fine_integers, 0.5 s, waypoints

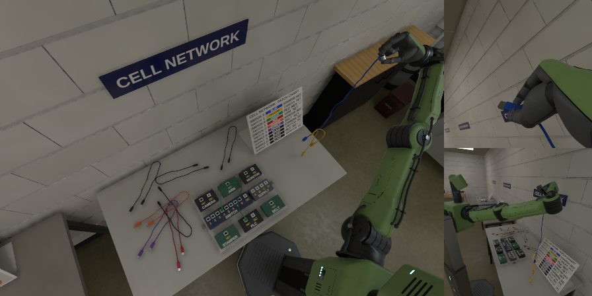R 251 -644 1661, 55 82 -17, 73 -38 56, 3, tips 17 33 124, 16 58 125, 6 45 62, -10 43 55. Base. Camera 459 58 2116, 18 -38 -91, -89 -46 2
25092,-64373,166131,-15708,-15899,-18563,333,1728,3309,12444,1581,5771,12538,646,4513,6197,-1013,4330,5537,0,0,0

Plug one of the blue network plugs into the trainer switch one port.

25234,-63936,166409,-15737,-16010,-18508,34,1729,4719,11944,1795,4411,12036,646,4513,6297,-1011,4284,5584,1,-1,-3
